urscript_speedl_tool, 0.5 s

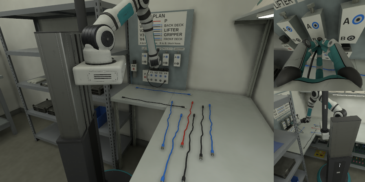R 155 262 1328, 14 23 96, 34 90 -26, 9, tips 0 -13 147, 12 -4 146, 8 11 147, -6 10 147, -12 -5 147. Base. Camera 530, -1 37 93, 100 2 0

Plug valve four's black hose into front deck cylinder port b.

speedl(in_tool([0.007, -0.003, 0.003, 0.00, 0.00, 0.00]), a=5)
rq_move(216)
set_thumb([0.000, -0.021, -0.001])
set_index([0.021, -0.007, -0.001])
set_middle([0.011, 0.016, -0.001])
set_ring([-0.020, 0.023, 0.002])
set_little([-0.025, -0.007, 0.002])
set_base([0.000, 0.000, 0.000])
